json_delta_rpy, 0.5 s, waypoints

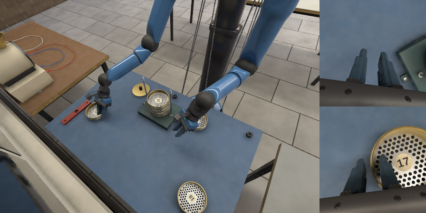R 642 -400 33, 55 0 -84, 0 -100 0, 28. L 527 71 116, 40 -30 -86, -61 -80 0, 24. Base. Camera 824 241 800, -44 -39 -81, -58 81 -8

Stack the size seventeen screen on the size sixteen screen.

{"right": {"position": {"x": -0.3, "y": 0.8, "z": -0.3}, "grip": 0.03}, "base": {"forward": 0.1, "left": -0.1, "turn_left": 0.0}}
